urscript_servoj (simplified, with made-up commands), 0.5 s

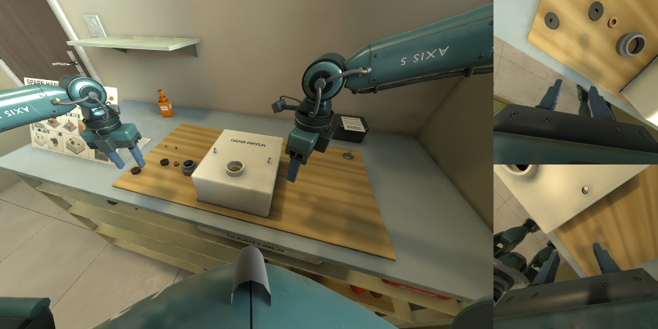R joints 133 28 -127 110 -57 67 6, 411 -121 196, 0 0 -100, 83 -55 0, 64. L joints 106 63 -105 96 -83 89 37, 468 355 150, 0 0 -100, 9 -100 0, 51. Torso joints 498. Base. Head 1 43. Camera 112 1 484, 73 1 -68, 2 -100 0
right: servoj([2.3201, 0.4962, -2.2252, 1.9143, -0.9999, 1.1772, 0.1004])
right: rq_move(107)
left: servoj([1.8468, 1.0997, -1.8322, 1.6709, -1.4455, 1.5466, 0.6444])
left: rq_move(138)
set_torso([0.498])
set_base([0.000, 0.000, 0.0000])
set_head([0.0180, 0.7500])

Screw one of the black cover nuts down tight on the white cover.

right: servoj([2.3259, 0.9616, -2.1583, 2.0972, -1.1876, 1.4288, 0.2407])
left: servoj([1.7230, 0.8679, -1.8539, 1.2996, -1.4267, 1.4370, 0.8756])
set_base([0.000, 0.000, -0.0002])
